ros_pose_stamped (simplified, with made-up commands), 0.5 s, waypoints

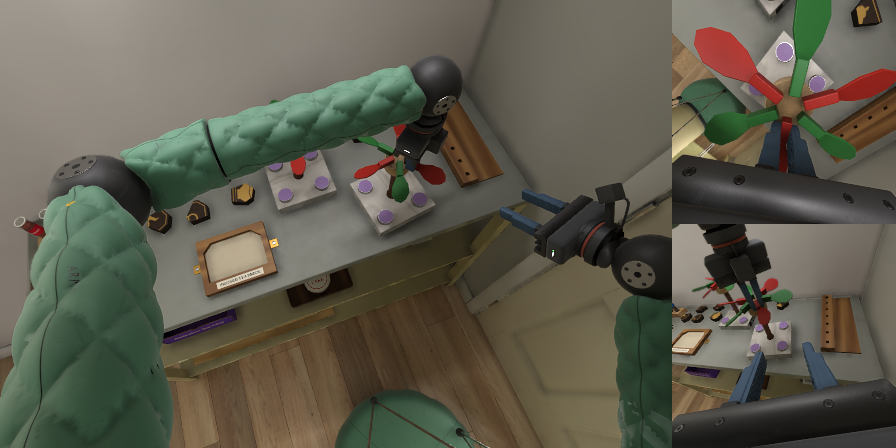R 570 -138 1102, 72 51 -47, 58 -81 0, 47. L 702 28 1056, 1 1 -100, 82 -57 0, 10. Base. Camera 280 160 1696, 41 4 -91, -2 -100 -5
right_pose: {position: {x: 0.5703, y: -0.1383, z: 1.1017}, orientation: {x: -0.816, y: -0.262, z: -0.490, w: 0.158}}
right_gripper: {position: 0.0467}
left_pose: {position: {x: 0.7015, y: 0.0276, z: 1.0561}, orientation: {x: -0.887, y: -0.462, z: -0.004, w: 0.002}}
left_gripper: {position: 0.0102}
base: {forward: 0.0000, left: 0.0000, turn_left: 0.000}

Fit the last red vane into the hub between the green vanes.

right_pose: {position: {x: 0.5708, y: -0.1378, z: 1.1014}, orientation: {x: -0.816, y: -0.262, z: -0.490, w: 0.158}}
left_pose: {position: {x: 0.7026, y: 0.0287, z: 1.0604}, orientation: {x: -0.885, y: -0.463, z: 0.031, w: -0.024}}
left_gripper: {position: 0.0002}
